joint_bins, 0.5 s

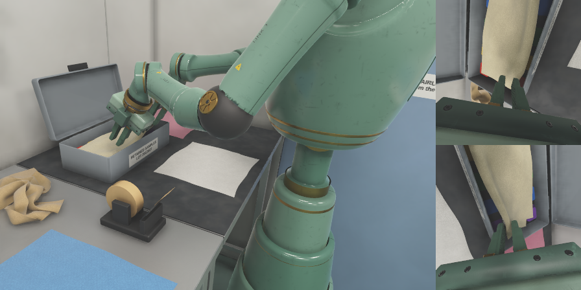R joints 38 8 -64 76 35 -88 0, 501 -35 106, 50 -3 -87, 87 -6 50, 14. L joints 26 18 -42 85 35 -81 -31, 515 143 105, 50 -4 -87, -86 7 -50, 14. Torso joints 531. Base. Camera 57 779 455, 24 -88 -42, -95 -30 9

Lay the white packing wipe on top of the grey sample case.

125 132 135 155 139 98 138 32 123 132 134 155 139 101 138 32 128 128 128 128
